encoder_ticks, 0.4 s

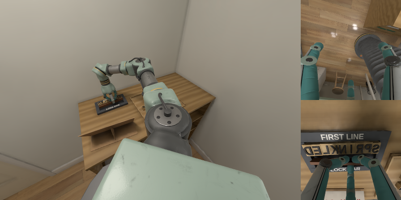R joints 85 66 -96 72 -118 101 -41, 472 -536 889, -9 3 -100, -96 -26 8, 11, tips 0 -13 145, 11 5 145, -14 8 146. L joints 103 39 -82 115 -117 124 -55, 423 160 1088, 0 0 -100, 0 -100 0, 142, tips 0 82 147, 71 -41 147, -71 -41 147. Torso joints 375. Base. Head -74 43. Camera 49 -81 1415, 20 -70 -68, -96 -27 0
3015,2799,950,2865,709,3194,1586,11,0,-13,145,11,5,145,-14,8,146,3219,2490,1112,3358,712,3461,1422,142,0,82,147,71,-41,147,-71,-41,147,375,0,0,2048,1206,2538

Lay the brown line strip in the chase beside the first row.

2998,2799,961,2858,725,3174,1586,0,0,-11,144,8,6,144,-9,4,144,3219,2490,1113,3358,712,3461,1422,142,0,82,147,71,-41,147,-71,-41,147,375,0,0,2048,1206,2538
